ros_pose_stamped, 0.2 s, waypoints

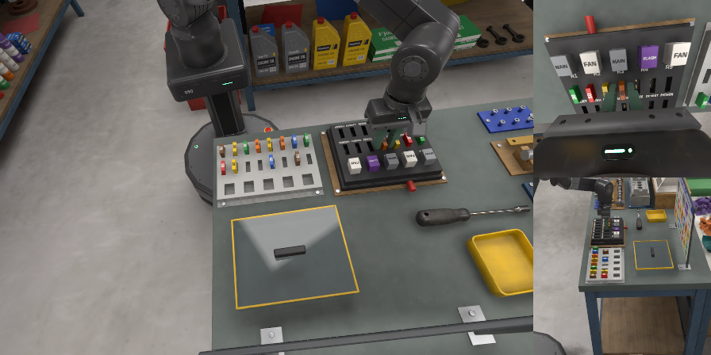R 579 384 50, 0 0 -100, -13 -99 0, 19. Base. Camera 926 81 588, -52 3 -86, 21 97 -9
pose: {position: {x: 0.5790, y: 0.3842, z: 0.0502}, orientation: {x: 0.998, y: -0.063, z: 0.001, w: 0.001}}
gripper: {position: 0.0187}
base: {forward: 0.0000, left: 0.0000, turn_left: 0.000}

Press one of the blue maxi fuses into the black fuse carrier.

pose: {position: {x: 0.5781, y: 0.3843, z: 0.0526}, orientation: {x: 0.998, y: -0.064, z: 0.001, w: 0.001}}
